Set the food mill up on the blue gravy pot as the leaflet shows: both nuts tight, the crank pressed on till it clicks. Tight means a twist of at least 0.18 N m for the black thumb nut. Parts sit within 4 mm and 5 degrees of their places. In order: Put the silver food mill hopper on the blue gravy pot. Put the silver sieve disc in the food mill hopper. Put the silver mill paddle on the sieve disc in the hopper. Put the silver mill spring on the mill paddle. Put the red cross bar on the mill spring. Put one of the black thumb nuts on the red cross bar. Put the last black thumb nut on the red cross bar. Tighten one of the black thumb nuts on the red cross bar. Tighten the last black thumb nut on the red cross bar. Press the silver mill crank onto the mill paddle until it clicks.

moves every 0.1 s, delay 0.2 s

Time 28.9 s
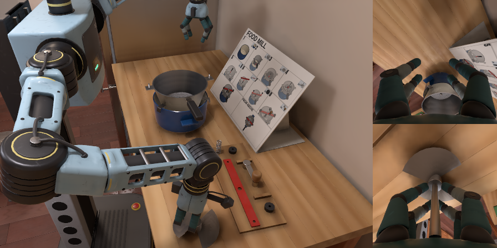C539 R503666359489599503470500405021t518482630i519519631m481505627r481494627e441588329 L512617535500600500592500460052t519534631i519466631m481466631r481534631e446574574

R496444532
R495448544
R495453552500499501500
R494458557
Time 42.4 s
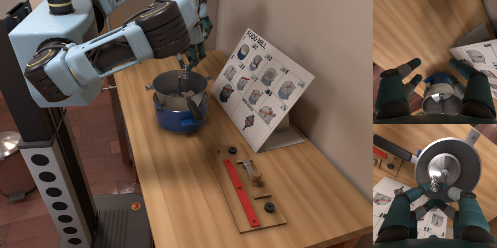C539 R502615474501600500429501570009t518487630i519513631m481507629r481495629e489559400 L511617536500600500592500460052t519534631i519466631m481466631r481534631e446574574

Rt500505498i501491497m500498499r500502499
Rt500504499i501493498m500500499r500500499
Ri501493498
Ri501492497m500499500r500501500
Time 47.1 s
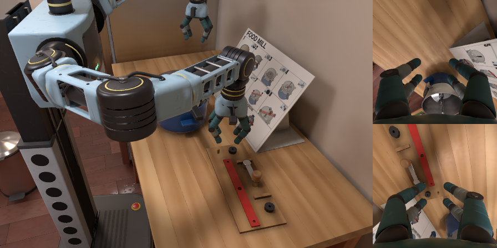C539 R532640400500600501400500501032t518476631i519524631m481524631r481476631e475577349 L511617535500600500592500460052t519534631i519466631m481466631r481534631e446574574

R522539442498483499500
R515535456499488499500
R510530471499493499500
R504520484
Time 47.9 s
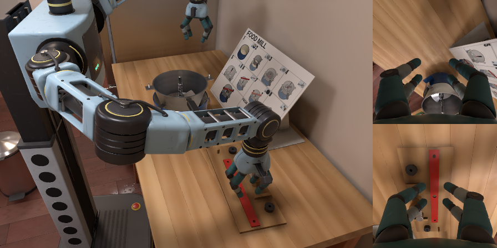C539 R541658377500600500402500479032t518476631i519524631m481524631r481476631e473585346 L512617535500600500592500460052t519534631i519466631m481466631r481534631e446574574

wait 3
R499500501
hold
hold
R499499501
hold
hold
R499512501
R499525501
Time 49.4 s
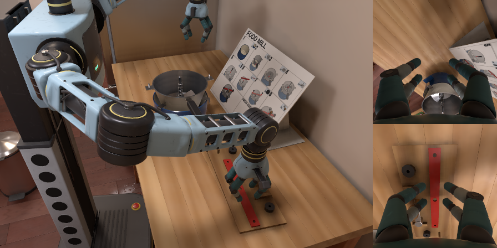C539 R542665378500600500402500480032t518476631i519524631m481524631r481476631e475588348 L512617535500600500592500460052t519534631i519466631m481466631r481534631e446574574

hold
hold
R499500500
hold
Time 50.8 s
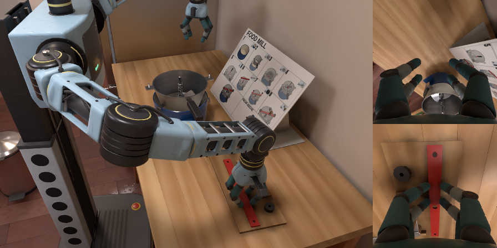C539 R542669378500600500402500479018t518483631i519517632m481517632r481483632e475588348 L511617535500600500592500460052t519534631i519466631m481466631r481534631e446574574

Rr500508497
hold
Rt500504499i500494498m500494498r500505499
Rt500505498i500493497m500492497r500506497
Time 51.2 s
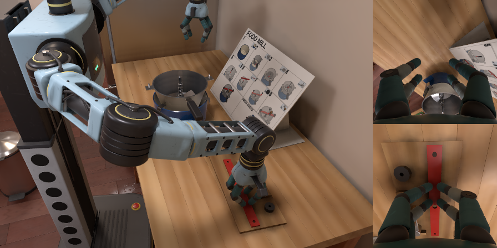C539 R541669378500600500402500480007t518488630i519511630m481511630r481488630e475588348 L511617535500600500592500460052t519534631i519466631m481466631r481534631e446574574

Ri500491497m500491497r500507497
Rt500506498i500490496m500490496r500509497
Rt500507497i500489495m500488495r500510496
Rt500508497i500488495m500487495r500511496
R499498500t500509496i500486494m500486494r500513494
R498481502t500510496i500485493m500485493r500514494
R497460505i500484492m500484492r500515493
R495440513500495500500t500511495i500483492m500483491r500516492
R492430521500489500500
R490426529500484500500
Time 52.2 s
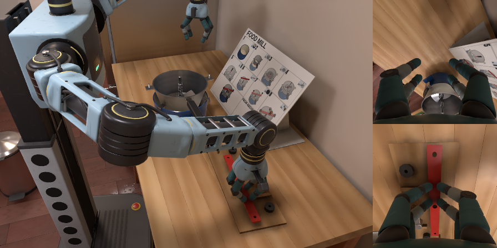C539 R541660379500600500402500479007t518488630i519511630m481511630r481488630e474585347 L512617535500600500592500460052t519534631i519466631m481466631r481534631e446574574

R488427536500481501500e503474506
R486434544500478501500e507474511
R483442553500475501500
R480456562500470501500
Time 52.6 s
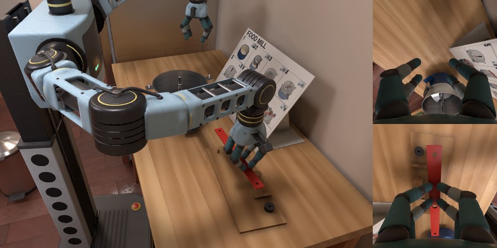C539 R538637389501600500408501460007t518488630i519511630m481511630r481488630e473577347 L512616535500600500592500460052t519534631i519466631m481466631r481534631e446574574

R477467569500465501500
R475479576500461501500
R473486581500460500500
R471491584501459500500e526490544
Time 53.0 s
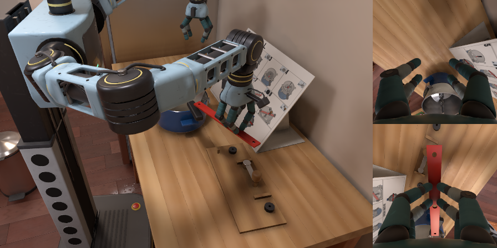C539 R532625410500600499428500431007t518488630i519511630m481511630r481488630e479572355 L511617535500600500592500460052t519534631i519466631m481466631r481534631e446574574

R469492586501459500500e525490550
R467493587501459500500e523491554
R465493587501460500500
R464493586501460500500
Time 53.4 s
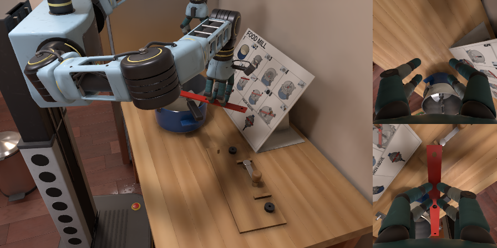C539 R523623437500600499465499406007t518488630i519511630m481511630r481488630e487569370 L512617535500600500592500460052t519534631i519466631m481466631r481534631e446574574

R464494584501460501500
R466496575501461501500
R470498564501465501500
R476502548502475500500
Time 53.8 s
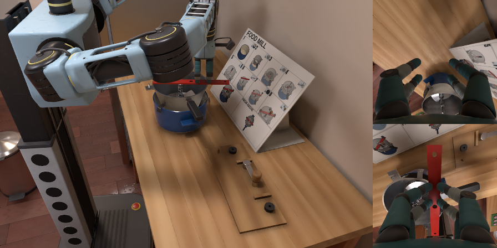C539 R512621464500600499508499400007t518488630i519511630m481511630r481488630e492567390 L512617535500600500592500460052t519534631i519466631m481466631r481534631e446574574

R482505535
R489505520
hold
hold
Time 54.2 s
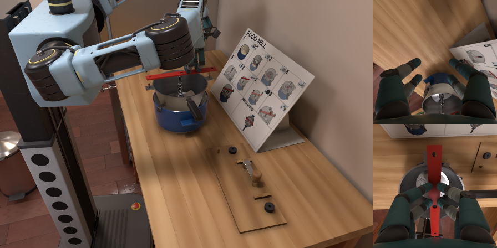C539 R506622478500600500529500404007t518488630i519511630m481511630r481488630e492568402 L511617535500600500592500460052t519534631i519466631m481466631r481534631e446574574

R498500500
hold
hold
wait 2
R499499497
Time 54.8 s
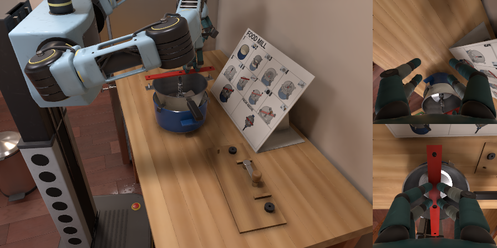C539 R505622479500600500530501405007t518488630i519511630m481511630r481488630e492569403 L511617535500600500592500460052t519534631i519466631m481466631r481534631e446574574

hold
hold
hold
hold
R498501498
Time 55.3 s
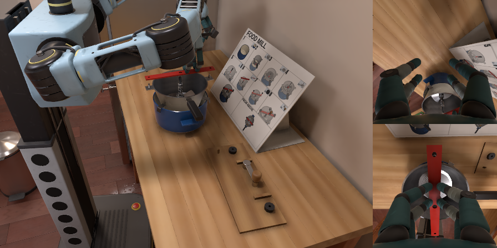C539 R505622478500600501530501405007t518488630i519511630m481511630r481488630e492569402 L512617535500600500592500460052t519534631i519466631m481466631r481534631e446574574

R498503498500499500500
R498505497
R498506497
R497506497
R498506498
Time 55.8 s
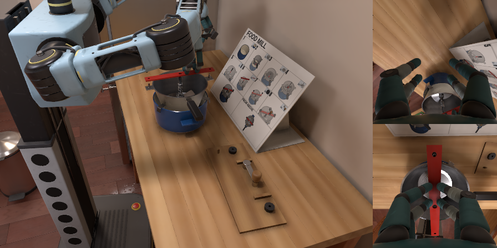C539 R505624478500600500530500405007t518488630i519511630m481511630r481488630e492569402 L512617535500600500592500460052t519534631i519466631m481466631r481534631e446574574

R498506499
R499507500
R499507500
R499507499
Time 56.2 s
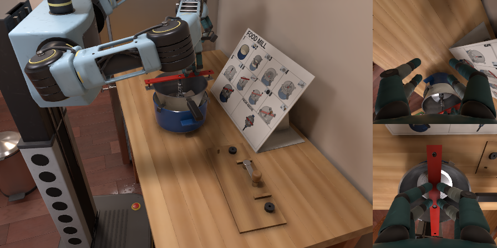C539 R505626478500600500531500405007t518488630i519511630m481511630r481488630e493570402 L512617535500600500592500460052t519534631i519466631m481466631r481534631e446574574

R498507498
R498507498
R499507499
R499507499
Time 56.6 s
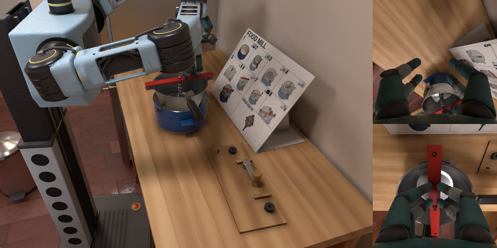C539 R505629478500600500531500405007t518488630i519511630m481511630r481488630e493571402 L512617535500600500592500460052t519534631i519466631m481466631r481534631e446574574

R499506499
hold
hold
hold
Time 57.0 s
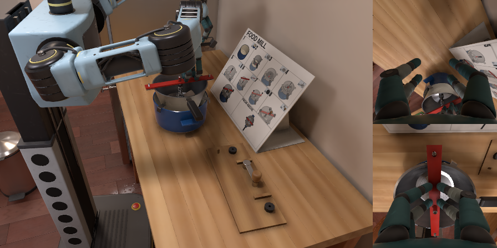C539 R505631478500600500531500405007t518488630i519511630m481511630r481488630e493572402 L512617535500600500592500460052t519534631i519466631m481466631r481534631e446574574

R499500499m500483492
Rt500507497i500488494m500488494r500511495
Rt500497500i500501499m500501499r500499499
Rt500488501i500513501m500513501r500488501
Rt500485502i500516502m500516502r500486502
Rt500486502r500487502
Rt500494500i500507501m500507501r500493501
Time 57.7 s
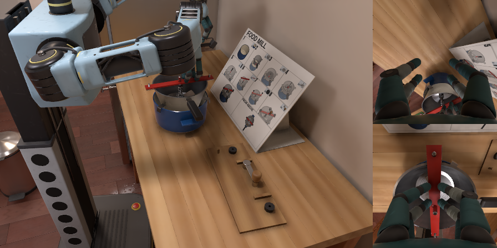C539 R505631478500600500531500405024t518479631i519519630m481519630r481480630e493573402 L512617535500600500592500460052t519534631i519466631m481466631r481534631e446574574

Rt500499500
Rr500499500
Rt500501500
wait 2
R500479496
R503461490500499500500
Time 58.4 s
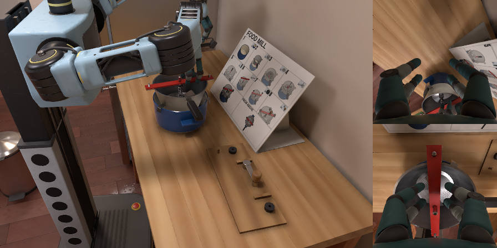C539 R505631478500600500531500405036t518474631i519526631m481526631r481474631e493573402 L512617535500600500592500460052t519534631i519466631m481466631r481534631e446574574

R512457471500495500500
R520470451499490500500t500501500i500499500m500499500r500501500e497489461
R528491434499487500500e496499445
R532510425500486500500e495508442
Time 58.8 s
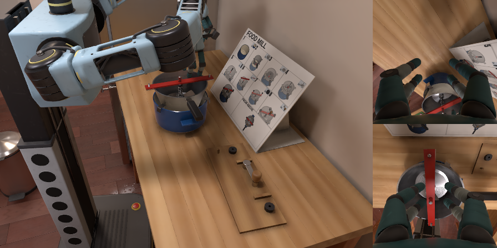C539 R508620471500600500535500406036t518474631i519526631m481526631r481474631e492568395 L511617536500600500592500460052t519534631i519466631m481466631r481534631e446574574

R533522422499485500500
R533527422499485500500
R532528423499485500500
R532529423499486500500t500501500
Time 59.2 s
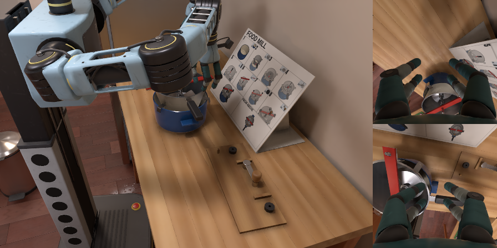C539 R519624447500600501549500413034t518475631i519525631m481525631r481475631e490571376 L512617535500600500592500460052t519534631i519466631m481466631r481534631e446574574

R532529422499486500500
R533529422499486500500
R533529422499486500500
R533529422499485500500i500499500m500499500r500501500
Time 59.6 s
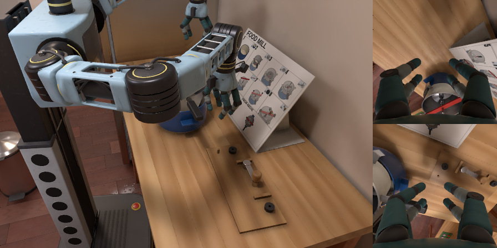C539 R530634423500600501562501422033t518475631i519525631m481525631r481475631e484578361 L511617535500600500592500460052t519534631i519466631m481466631r481534631e446574574

R533529422499485499500e487511480
R532529423499485499500t500502500i500498500m500498500r500502500
R533529423499486499500t500501500i500499500m500499500r500501500
R532529424499486499500
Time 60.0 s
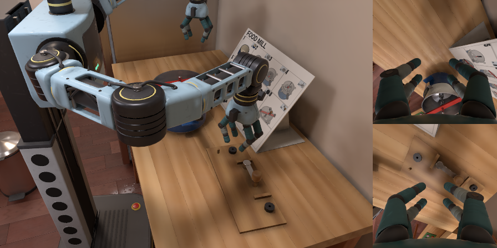C539 R541643399499600500574501433032t518476631i519524631m481524631r481476631e479582353 L512616535500600500592500460052t519534631i519466631m481466631r481534631e446573574

R530528428499486499500
R527527435499486499500
R521525450499490499500
R514522465
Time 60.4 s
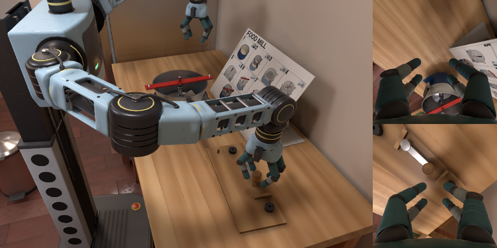C539 R551652375499600500584501446031t518477631i519524631m481524631r481476631e479586352 L512617535500600500592500460052t519534631i519466631m481466631r481534631e446573574

R508515481
hold
hold
hold
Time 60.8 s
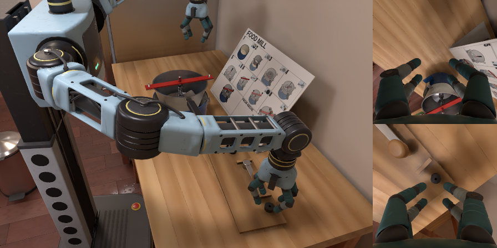C539 R555658366499600500586500450031t518477631i519524631m481524631r481476631e480589354 L512617535500600500592500460052t519534631i519466631m481466631r481534631e446573574

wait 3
R499499501
R499499502
hold
hold
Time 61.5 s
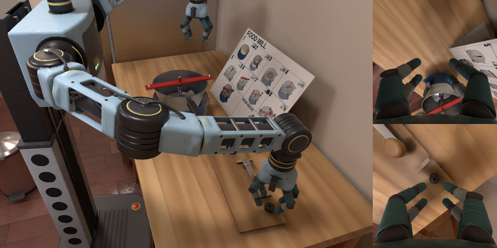C539 R555658366500600499586500450031t518477631i519524631m481524631r481476631e480589354 L512617535500600500592500460052t519534631i519466631m481466631r481534631e446573574

hold
hold
R497511499
R496523498501500500500
R496530498
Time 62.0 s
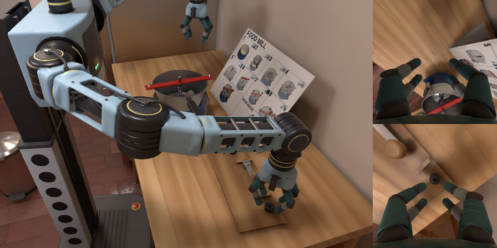C539 R555659367500600499586500450031t518477631i519524631m481524631r481476631e480589355 L512617535500600500592500460052t519534631i519466631m481466631r481534631e446573574

R497529499
R498520500
hold
hold
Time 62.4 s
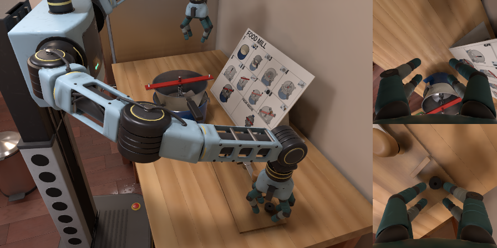C539 R554668366499600500586501450031t518477631i519524631m481524631r481476631e481593356 L512617535500600500592500460052t519534631i519466631m481466631r481534631e446573574

Rt500505500i500495500m500494500r500505500
hold
R499500500t500505500i500495500m500494500r500505500
Rt500505500i500495500m500494500r500505500
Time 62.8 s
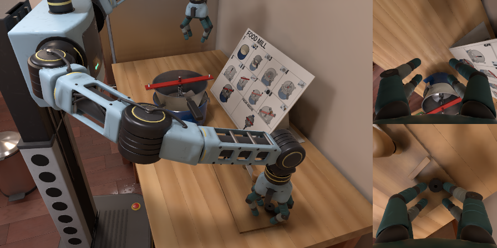C539 R554669366500600500586500450024t518480631i519521631m481520631r481479631e481594356 L511617535500600500592500460052t519534631i519466631m481466631r481534631e446573574

Rt500501500i500499500r500505500
Rt500503499i500495499m500496499r500503499
Rt500508497i500487495m500490496r500509496
Rt500513495i500480492m500484492r500515493
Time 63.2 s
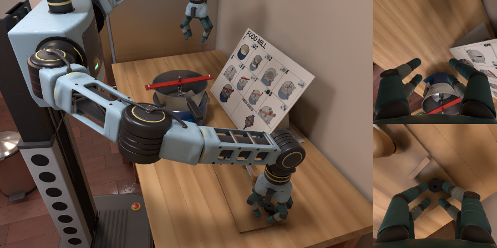C539 R554669366500600500586500450023t518481632i519520632m481515631r481484631e481594356 L511617535500600500592500460052t519534631i519466631m481466631r481534631e446573574

Rt500514494i500479491m500485492r500515493
Rt500514495i500479492m500489495r500511496
hold
hold
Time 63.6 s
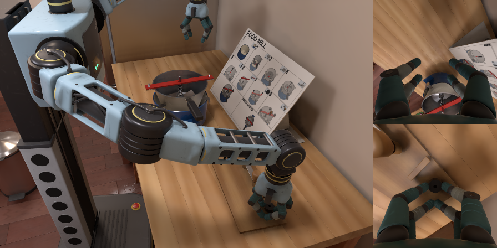C539 R554669366500600500586500450020t518483631i519519631m481505627r481493627e481594356 L512617535500600500592500460052t519534631i519466631m481466631r481534631e446573574

R497481503i500478491m500492496r500508496
R495462510
R490451528
R483452548
R478458564e501481499
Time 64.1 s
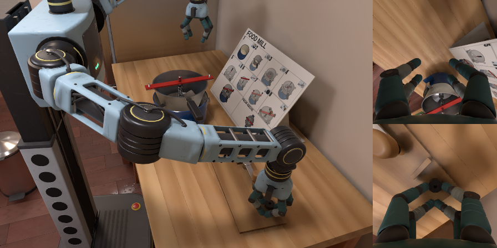C539 R554663368500600500586500450020t518483631i519519631m481505627r481493627e479590353 L512617535500600500592500460052t519534631i519466631m481466631r481534631e446573574

R476464572e504482506
R474467576
R474469577
R473469577
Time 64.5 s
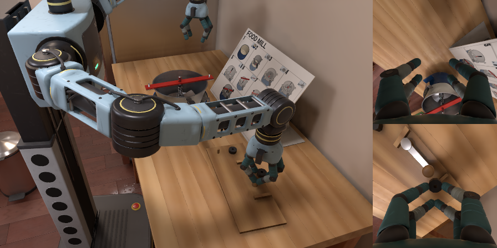C539 R548650387501600500586499450020t518483631i519519631m481505627r481493627e480584353 L511617535500600500592500460052t519534631i519466631m481466631r481534631e446574574

R473469578
R473469578
R473469578
R474469577500500500500e519483543
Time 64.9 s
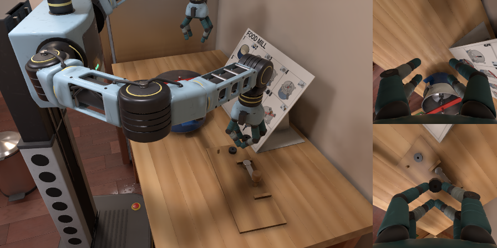C539 R540640412500600500586500450020t518483631i519519631m481505627r481493627e485580361 L512617535500600500592500460052t519534631i519466631m481466631r481534631e446574574

R474469577
R474470576
R474470576
R474470576
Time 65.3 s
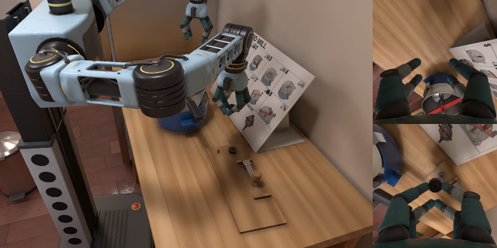C539 R532630437500600499586499450020t518483631i519519631m481505627r481493627e490575375 L512617535500600500592500460052t519534631i519466631m481466631r481534631e446574574

R474470575
R475472571
R477476564
R482485551
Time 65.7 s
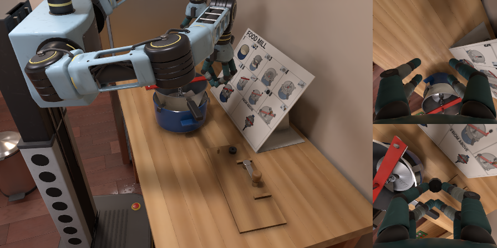C539 R524620462500600499586499450020t518483631i519519631m481505627r481493627e493570395 L512617535500600500592500460052t519534631i519466631m481466631r481534631e446574574

R486493537
R492499520
R495500509
hold
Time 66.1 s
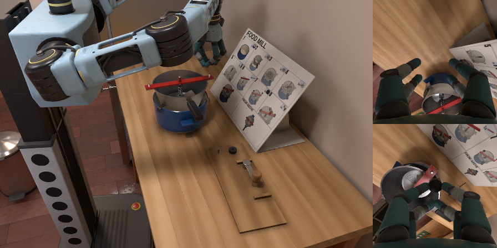C539 R519616478500600499586500450020t518483631i519519631m481505627r481493627e491569408 L511617536500600500592500460052t519534631i519466631m481466631r481534631e446574574

hold
hold
hold
hold
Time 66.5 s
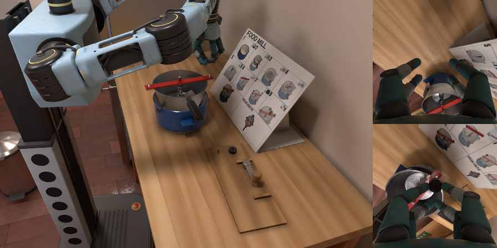C539 R518616480500600500586500450020t518483631i519519631m481505627r481493627e491569408 L511617535500600500592500460052t519534631i519466631m481466631r481534631e446574574

R499500497
R499500496
hold
hold
hold
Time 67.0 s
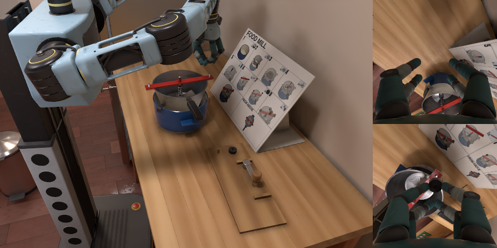C539 R518616479500600500586500450020t518483631i519519631m481505627r481493627e491569408 L512617535500600500592500460052t519534631i519466631m481466631r481534631e446574574

R499499499
hold
R499501499
R501509499
R502518498
R502525498
R501526499
